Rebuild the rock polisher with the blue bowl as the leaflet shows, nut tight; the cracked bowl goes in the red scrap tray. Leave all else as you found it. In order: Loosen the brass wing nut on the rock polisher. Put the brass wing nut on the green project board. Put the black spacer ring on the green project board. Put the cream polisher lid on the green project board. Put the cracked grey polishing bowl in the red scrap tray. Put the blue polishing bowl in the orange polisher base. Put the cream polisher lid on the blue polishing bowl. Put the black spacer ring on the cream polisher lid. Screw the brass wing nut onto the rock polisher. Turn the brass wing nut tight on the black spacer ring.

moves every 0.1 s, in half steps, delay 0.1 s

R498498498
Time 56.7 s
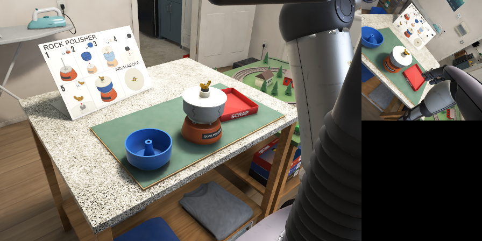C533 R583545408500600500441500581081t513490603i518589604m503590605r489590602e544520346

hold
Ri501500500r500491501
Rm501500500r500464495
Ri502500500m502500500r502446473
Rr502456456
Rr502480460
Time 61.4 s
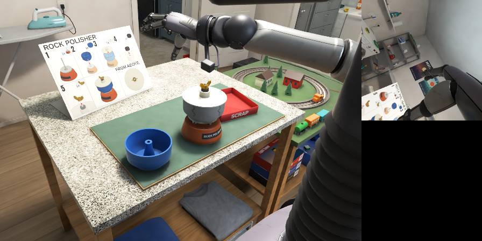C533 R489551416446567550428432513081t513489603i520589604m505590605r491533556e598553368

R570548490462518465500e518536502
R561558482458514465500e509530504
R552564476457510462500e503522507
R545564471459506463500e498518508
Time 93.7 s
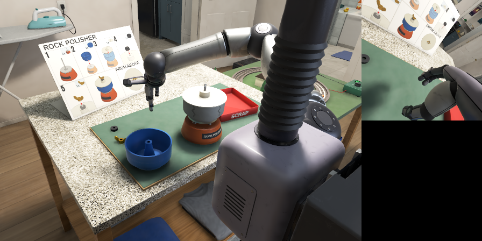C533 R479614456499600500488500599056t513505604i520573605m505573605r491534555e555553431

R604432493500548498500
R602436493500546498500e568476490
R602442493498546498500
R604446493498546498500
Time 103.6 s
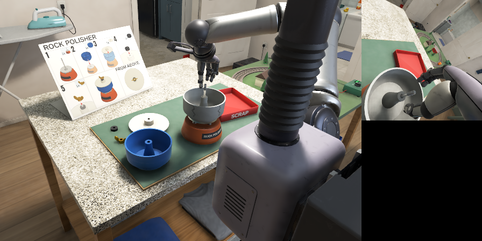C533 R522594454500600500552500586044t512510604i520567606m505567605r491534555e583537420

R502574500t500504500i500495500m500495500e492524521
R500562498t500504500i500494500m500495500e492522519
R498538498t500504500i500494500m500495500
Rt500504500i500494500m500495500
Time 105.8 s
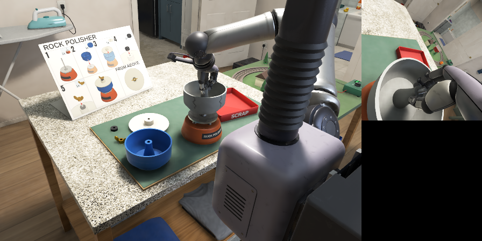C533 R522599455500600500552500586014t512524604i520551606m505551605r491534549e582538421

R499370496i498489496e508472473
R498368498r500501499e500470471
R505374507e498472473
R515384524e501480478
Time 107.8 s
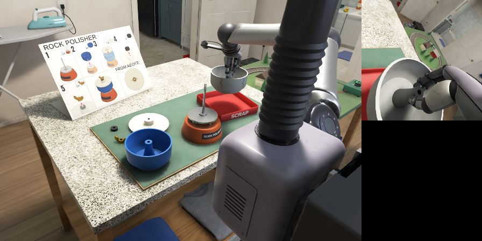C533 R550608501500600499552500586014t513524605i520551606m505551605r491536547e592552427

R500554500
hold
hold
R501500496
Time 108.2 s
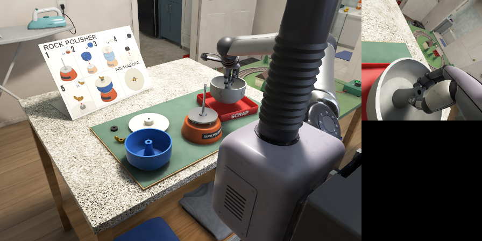C533 R550617501500600500552500586014t513524605i520551606m505551605r491536547e591556429

hold
hold
hold
hold
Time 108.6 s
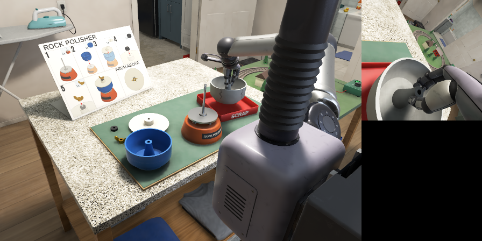C533 R551617501500600500552500586014t513524605i520551606m505551605r491536547e591556429

R498512498
R498528498
R498540498
R498542498
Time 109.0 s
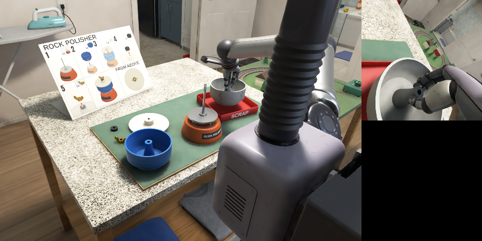C533 R551620501500600500552500586014t513524605i520551606m505551605r491536547e591557429

R498538498
R498534498
R501522496
hold
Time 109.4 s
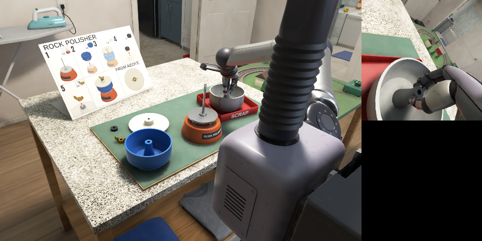C533 R550627501500600500552500586014t513524605i520551606m505551605r491536547e590558430

hold
hold
R498498498
hold
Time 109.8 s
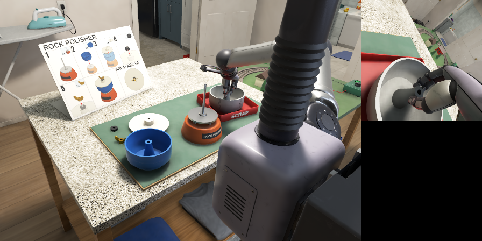C533 R551628501500600500552500586014t513524605i520551606m505551605r491536547e590559430

Rt500509498i499495499m500496499
Rt500501500i500500501m500499500
R500494498t500499500i500501500m500501500
Rt500498499i500502499m500503499
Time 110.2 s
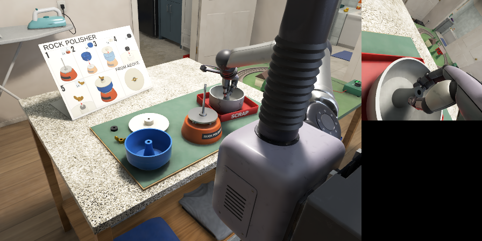C533 R550628501500600500552500586016t512523605i520552607m505552606r491536547e590559430

R500484498t500497499i500504499m500504499
R498466498t500493500i500511499m500509500r500499502
R490444488t501488500i500514499m500513500r500499504
R474422470500498500500t500492500i500511500r500499504e511476486
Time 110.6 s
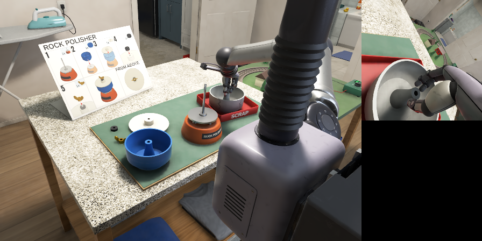C533 R551625501500600500552500586028t512518604i520559605m505558605r491535548e590558430

R456416446500494500500t500496500i500505500r500499505e512472484
R438418426500490500500m501502500r500499504e506466483
R426426413500490500500e497462483
R421430408500490500500r500500502e489460485
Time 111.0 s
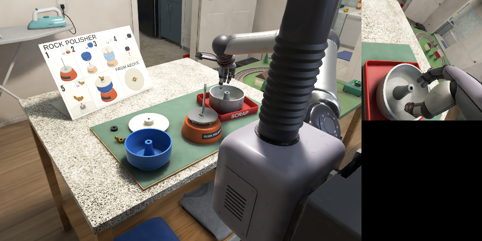C533 R543612493500600500549500587043t512511604i520567605m505567605r492534554e592554427

R418434403500488500500e481460486
R420434403500488498500e475458484
R418436403500488500500e466456485
R417442401498488500500e460456485
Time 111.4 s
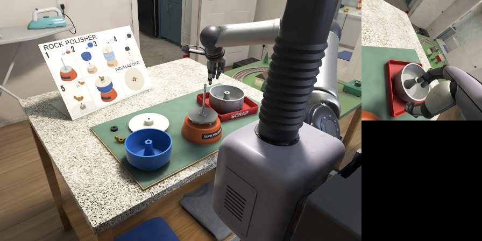C533 R530601478500600501543499590043t512511604i520567605m506567605r492534555e589547425

R415460398498488500500e453460488
R413488398498488500500e445466490
R413514398500488500500e436474495
R413534398500488500500e427480497
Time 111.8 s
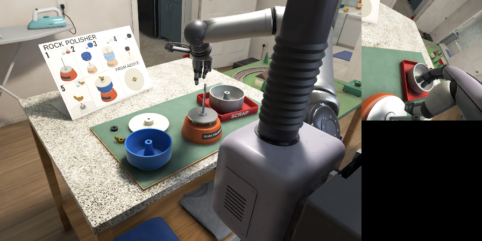C533 R516595462500600500537500593043t512511604i520567605m506567605r492534555e582540423

R415546398500488500500e421484498
R415550398498488500500e413488496
R415552400498488500500e407494495
R415552400498488500500e402498490
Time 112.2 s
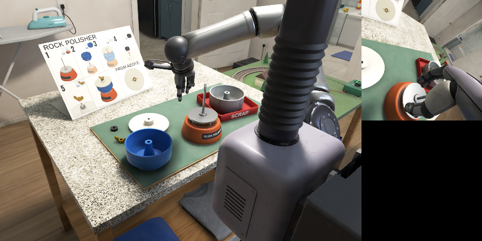C533 R502603445501600500530499595043t512511604i520567605m506567605r492534555e569537422

R415552400500488502500e397504484
R415552398500488502500e396508480
R419550401500488502500e397514476
R422548406500488500500e401518473
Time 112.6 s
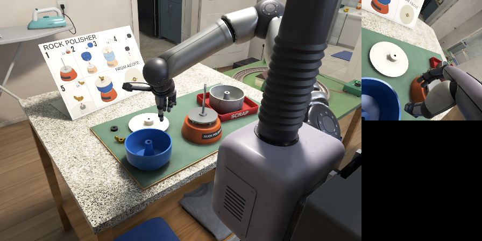C533 R488612429500600500524500597043t512511604i520567605m506567605r492534555e552537420

R436546423500490500500
R454544445
R474534468
R489520485
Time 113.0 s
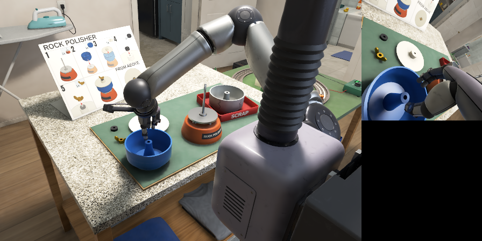C533 R478619418501600500519499598043t512511604i520567605m506567605r492534555e537540416

hold
hold
R500500498
hold
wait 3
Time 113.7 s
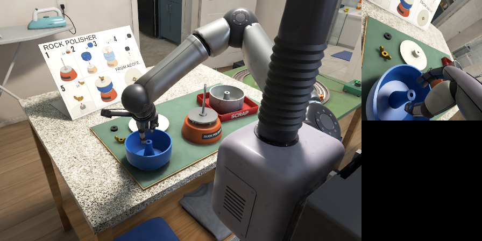C533 R477621417500600500519500598043t512511604i520567605m506567605r492534555e535541415

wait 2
R506516501t500505500i500495500m500495500
R508534502
R508544502t500505500i500495500m500495500
R506544501t500504500i500495500m500495500
R502530500t500504500i500495500m500495500
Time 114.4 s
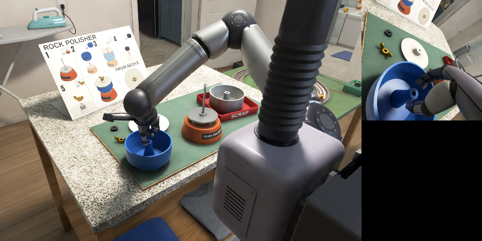C533 R478625417500600500519500598034t512516605i520562605m506562605r492534555e534542416

Rt500504500i500495500m500495500
Rt500504500i500495500m500495500
Rt500504500i500495500m500495500
Rt500505500i500495500m500495500
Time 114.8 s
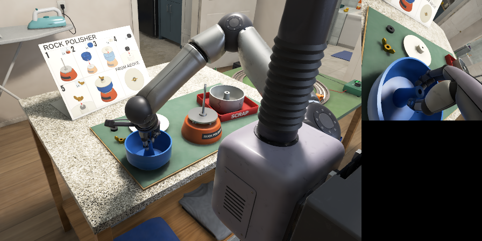C533 R478629417500600500519500598023t513520605i520556605m506556605r492534555e532544416

Rt500505500i500494500m500495500
Rt500501500i500499500m500499500
Rt501507498i499497498m499497498r500500499
Rt501513496i498494497m499494497r500500497
Rt502518494i498491497m499492496
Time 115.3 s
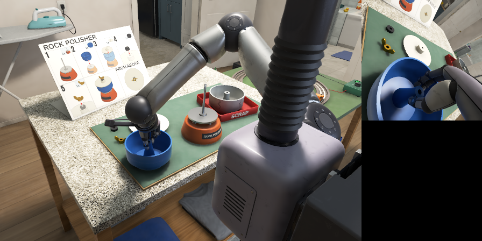C533 R478629417500600500519500598017t513523605i520553605m505553605r492534555e532544416

Rt501516495
Rt501516495m500492497r500500498
Ri499491497r500500498
Rr500500498
R502486498e511498506
R506466501r500500498
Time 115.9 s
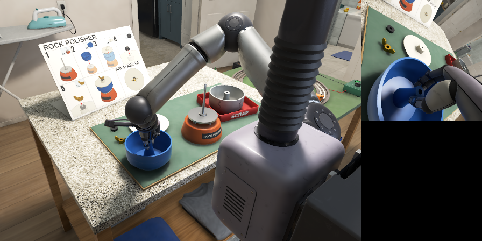C533 R478629417500600500519500598015t512524604i520552605m505552605r492534551e532544416

R518438512
R533414525
R547394537r500501498e592454511
R556384544e604456512
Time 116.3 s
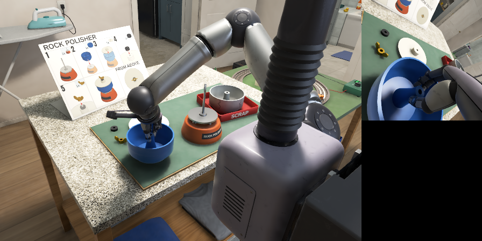C533 R480621419500600500519500598015t512524604i520552605m505552605r492534549e538540417

R560380547e609462509
R559380549
R560378547r500501499
R560378547
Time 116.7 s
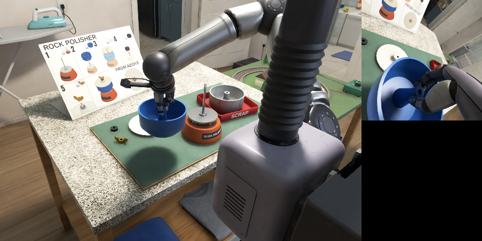C533 R490602427500600500519500598015t512524604i520552605m505552605r492535547e555533418

R561380550e593490493
R565386552
R575404561
R587430571
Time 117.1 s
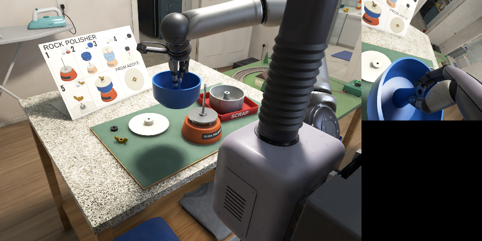C533 R500583436500600500519500598015t512524604i520552605m505552605r492536546e571531417

R596460579e594534510
R595482581e589546513
R582502568
R556520546
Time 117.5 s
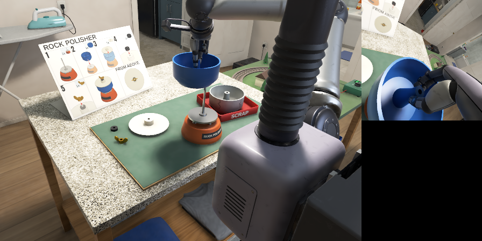C533 R515574448500600500519500598015t512524604i520552605m505552605r492536546e586535417

R530526523
hold
hold
R500500500500500500500
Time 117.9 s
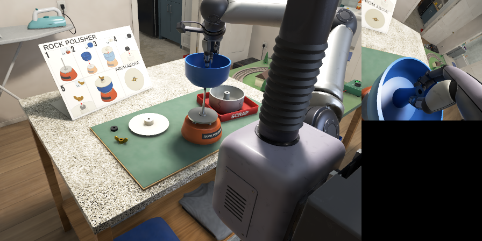C533 R522578454500600500519500598015t512524604i520552605m505552605r492536546e593540419

hold
hold
R498508498
R496518497
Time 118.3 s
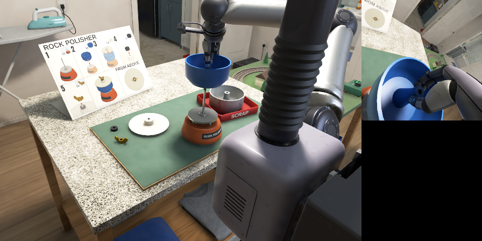C533 R523578455500600500519500598015t512524604i520552605m505552605r492536546e593540419

R496526497
R496532497
R499544496
R499556496
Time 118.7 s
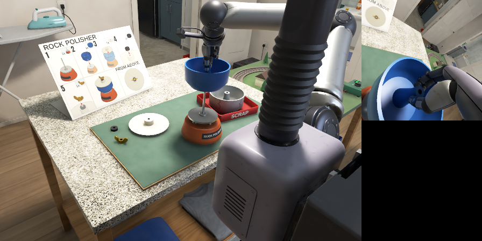C533 R522582455500600500519500598015t512524604i520552605m505552605r492536546e593541419

R498568498e503524517
R498574498
R498578498
R498578498
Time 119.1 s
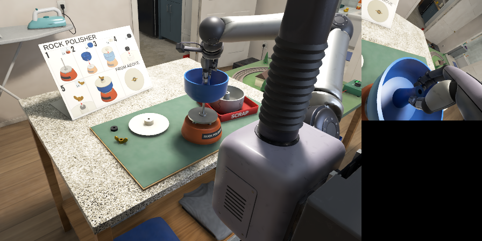C533 R522592455500600500519500598015t512524604i520552605m505552605r492536546e593544422

R498570498
R500558498
R501544496
R501534496
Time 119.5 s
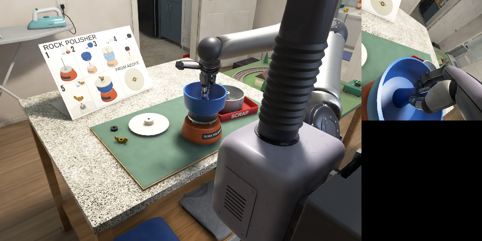C533 R522605455500600500519500598015t512524604i520552605m505552605r492536546e592547424

R498520498
hold
hold
hold
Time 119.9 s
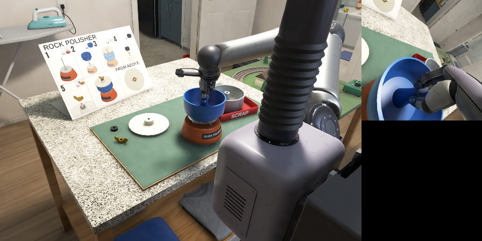C533 R522609455500600500519500598015t512524604i520552605m505552605r492536546e592548425

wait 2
Rt501508498i499495499m500496499
R500496498t501500500i500499500m500499500
Rt500498500i500502500m500501500
R498492498t500498500i500503500m500503500
R498476498t499497500i500504500m500504500e506502499
R498456498t500493500i500508500m500509500r500499502
R498426498t500485500i500516500m500516500r500499504
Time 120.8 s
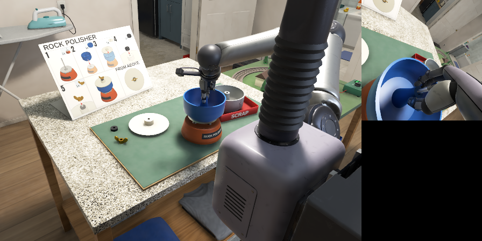C533 R522608455500600500519500598021t513521605i520555606m505555605r492536546e592548425

R492406500t500485500i500516500m500517500r500499504
R462418504500508500500r500499505
R426452511500514500500r500499505
R396494517500522500500
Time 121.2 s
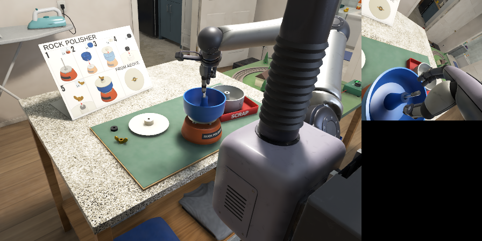C533 R521595455500600500520500598053t512506605i520572606m505572606r492534551e591544422

R379524522500524500500e358484515
R379550522500524500500r500500501e353506518
R386568519500522500500e358524515
R396584517502522500500e367538511
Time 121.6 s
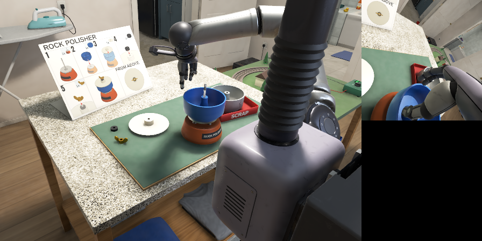C533 R503597459501600500532500595057t512504605i520573606m505574605r492534555e570540424

R403594514502520500500e376552509
R407600513502518500500
R411602514502518502500
R419600514502516502500
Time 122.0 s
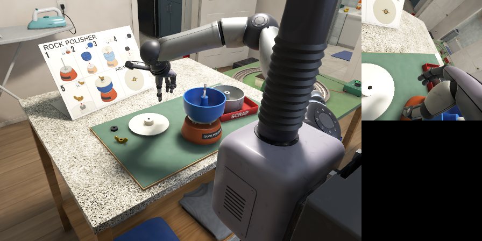C533 R487611462501600499543500590057t512504605i520573606m505574605r492534555e548547426

R430592512502516502500
R452578506
R473560502
R490536500
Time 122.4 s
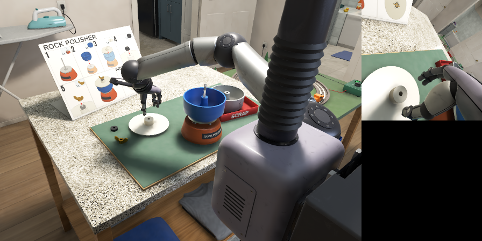C533 R475627464500600499551500586057t512504605i520573606m505574605r492534555e532559424

R498518500
hold
hold
R500498498
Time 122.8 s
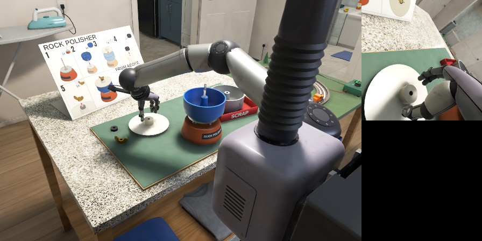C533 R473632464500600500552500586057t512504605i520573606m505574605r492534555e530562424

hold
hold
hold
R500496498
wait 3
R500512498t500504500i499497500m500496500e499512504
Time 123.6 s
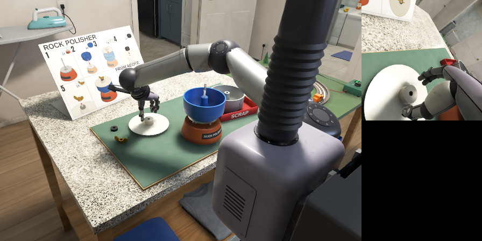C533 R473632464500600500552500586057t512504605i520573606m505574605r492534555e530562424

R500526500t500505500i499496500m500495500e497522505
R500534500m500495500
R500532500t500504500i500496500m500495500
R501522496t500504500i500496500m500495500
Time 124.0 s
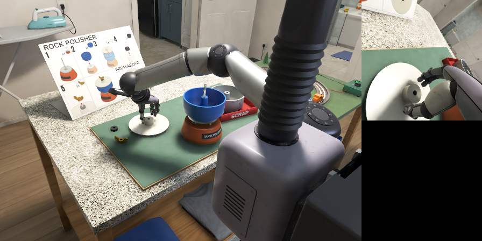C533 R473636465500600500552500586048t513509605i520570606m505569605r492534555e530564425

Rt500504500i500495500m500495500
Rt500504500i500495500m500495500
R500500498t500504500i500495500m500495500
Rt500504500i500494500m500494500
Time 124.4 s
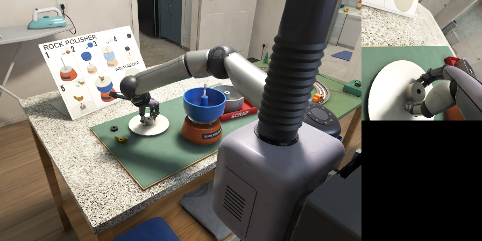C533 R473638465500600500552500586038t513513605i520564606m505563606r492534555e529566425

Rt500504500i500494500m500500499
Rt500504500i500494500
Ri500498499m500497499
Rt501509498i500495498m500493499r500500499
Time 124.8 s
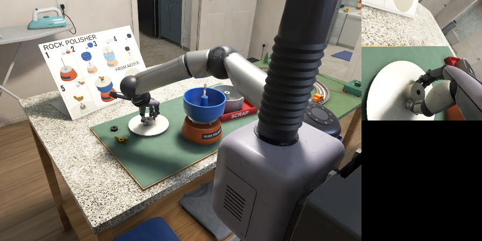C533 R473638465500600500552500586033t513516605i520560606m505562605r492534555e529566425

Rt501510498r500500497
Rt501508498m500496499
Rt500510498i499495499m500495499
Rt501512498i499494499r500500498
Rm500494499r500500498
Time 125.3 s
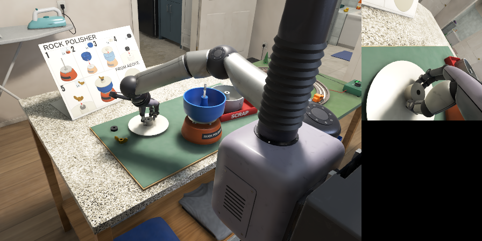C533 R473638465500600500552500586030t513516604i520559605m505559605r492534552e529566425

R500486498t501513497i499493499m500493498r500500498
R503464496t501514497r500500498
R507432495r500501498
R516400493r500501498e531444500
